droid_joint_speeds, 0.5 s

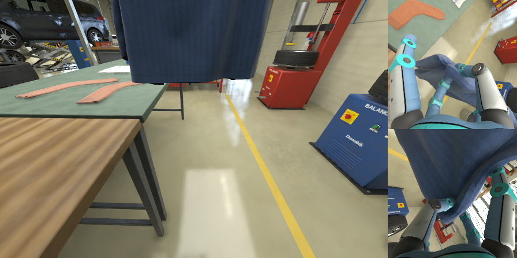R joints 120 52 -69 102 82 -91 76, 499 -101 423, 71 1 -70, 70 1 71, 3, tips 0 -1 121, 76 0 122, 0 15 122, -75 0 122. L joints 136 54 -91 103 -88 78 79, 497 107 420, 70 1 -71, 71 1 70, 3, tips 0 14 123, 75 0 122, 0 -3 120, -83 0 119. Torso joints 403. Base. Head 0 34. Camera 167 0 192, 82 0 -57, 0 -100 0

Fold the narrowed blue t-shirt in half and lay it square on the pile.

[0.00, 0.01, 0.00, 0.00, 0.00, -0.01, 0.01, 1.00, 0.000, 0.000, 0.000, 0.000, 0.000, 0.000, 0.000, 0.000, 0.000, 0.000, 0.000, 0.000, -0.01, -0.02, 0.00, -0.02, 0.00, -0.01, -0.02, 1.00, 0.000, 0.000, 0.000, 0.000, 0.000, 0.000, 0.000, 0.000, 0.000, 0.000, 0.000, 0.000, 0.000, 0.000, 0.000, 0.005, 0.00, 0.00]
